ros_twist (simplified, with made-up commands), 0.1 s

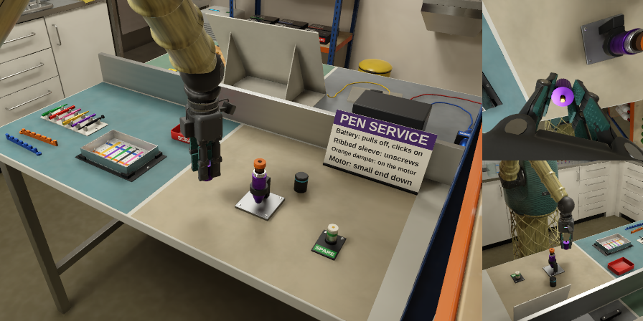R 781 -147 103, -1 0 -100, -50 -87 0, 30. Base. Camera 193 -623 632, 69 45 -56, 55 -84 1

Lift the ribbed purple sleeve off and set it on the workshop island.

twist: {linear: {x: 0.004, y: 0.001, z: -0.143}, angular: {x: 0.07, y: -0.04, z: -1.52}}
gripper: {position: 0.025}
cmd_vel: {linear: {x: 0.000, y: 0.000}, angular: {z: 0.00}}
